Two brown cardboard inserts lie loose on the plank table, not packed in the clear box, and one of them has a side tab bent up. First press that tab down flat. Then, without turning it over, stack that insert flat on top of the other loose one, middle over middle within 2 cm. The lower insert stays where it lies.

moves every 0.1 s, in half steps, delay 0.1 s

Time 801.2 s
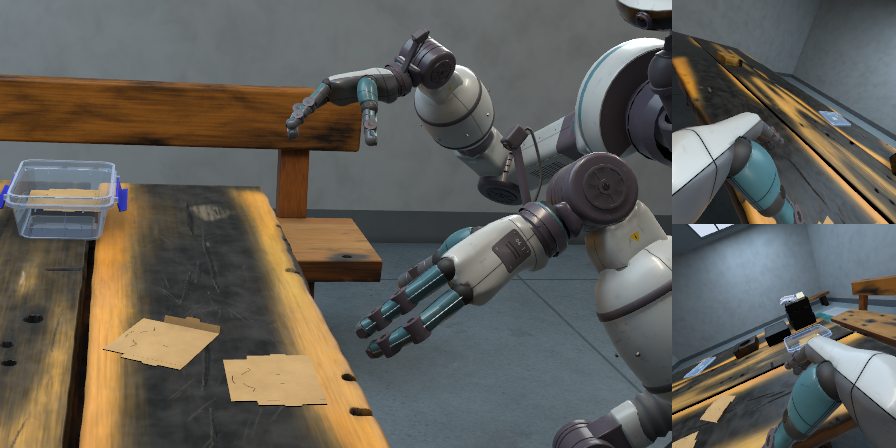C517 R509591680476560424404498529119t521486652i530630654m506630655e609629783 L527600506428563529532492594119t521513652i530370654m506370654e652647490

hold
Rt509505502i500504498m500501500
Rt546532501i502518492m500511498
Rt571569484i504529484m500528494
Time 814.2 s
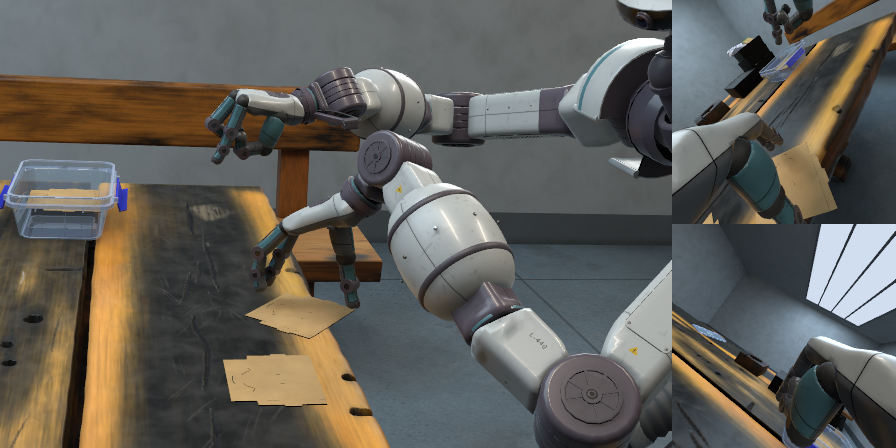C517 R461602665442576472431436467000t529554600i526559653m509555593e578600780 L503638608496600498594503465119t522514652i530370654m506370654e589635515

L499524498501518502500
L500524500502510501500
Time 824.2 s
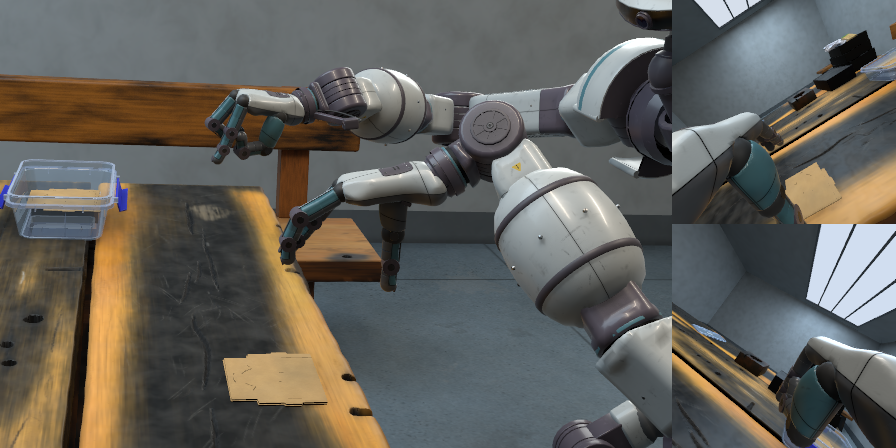C517 R462602665442576472431436467000t529554600i526559653m509555593e579600780 L513607554469595499594530517119t522514652i530371654m506370654e619624484

hold
hold
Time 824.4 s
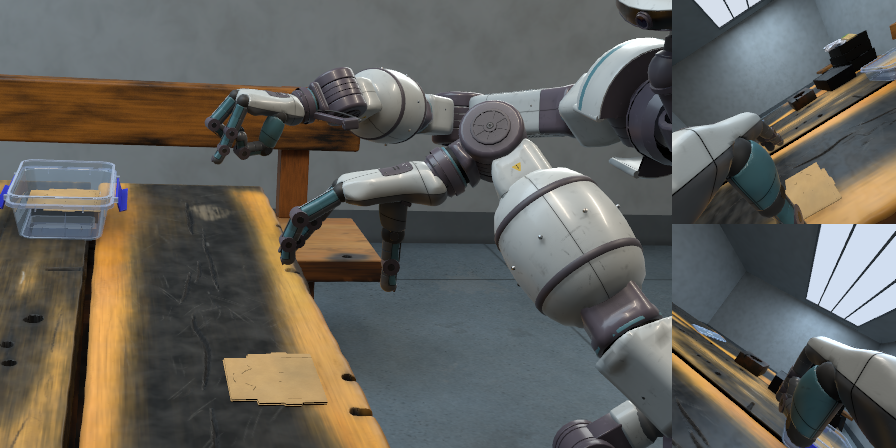C517 R462602665442576472431436467000t529554600i526559653m509555593e579600780 L513607554469595499594530517119t522514652i530371654m506370654e619624484

done
